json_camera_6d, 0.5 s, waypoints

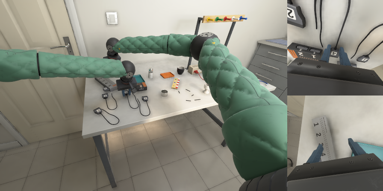R -238 -183 924, -28 56 78, 74 -39 55, 82. L -108 -12 804, -11 57 82, -95 18 -26, 27. Camera 494, 0 -81 -59
{"right": {"position": [-0.238, -0.183, 0.924], "rotation": [-0.615, -0.726, 0.307, 0.738, -0.392, 0.549], "gripper": 0.082}, "left": {"position": [-0.108, -0.012, 0.804], "rotation": [0.296, 0.803, -0.517, -0.949, 0.185, -0.257], "gripper": 0.027}}

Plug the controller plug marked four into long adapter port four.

{"right": {"position": [-0.238, -0.183, 0.923], "rotation": [-0.616, -0.726, 0.308, 0.738, -0.394, 0.547], "gripper": 0.082}, "left": {"position": [-0.165, -0.055, 0.787], "rotation": [0.053, 0.824, -0.564, -0.998, 0.029, -0.051], "gripper": 0.000}}
